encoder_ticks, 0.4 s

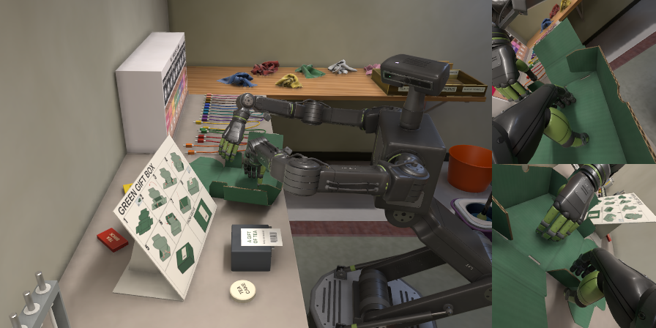R joints 81 23 -61 54 95 -78 -68, 632 -112 54, 24 0 -97, -1 100 0, 35, tips 15 21 124, 21 72 125, 4 72 125, -13 72 122, -28 75 109. L joints 99 26 -105 89 110 -43 -19, 505 -6 17, 1 0 -100, -28 96 -1, 69, tips 16 -4 124, 21 -87 125, 4 -89 125, -13 -89 121, -27 -91 108. Torso joints 241. Base. Camera 295 1264 804, 17 -86 -49, -98 -21 2
2967,2304,1354,2660,3134,1165,1270,35,15,21,124,21,72,125,4,72,125,-13,72,122,-28,75,109,3179,2345,852,3056,3301,1555,1832,69,16,-4,124,21,-87,125,4,-89,125,-13,-89,121,-27,-91,108,241,0,0,2048

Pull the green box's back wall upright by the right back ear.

2964,2305,1355,2659,3134,1167,1267,35,15,22,124,21,72,125,4,71,125,-13,72,122,-28,74,109,3171,2341,843,3054,3294,1558,1831,69,15,-6,124,21,-88,126,4,-89,125,-12,-90,121,-27,-91,108,241,0,0,2048
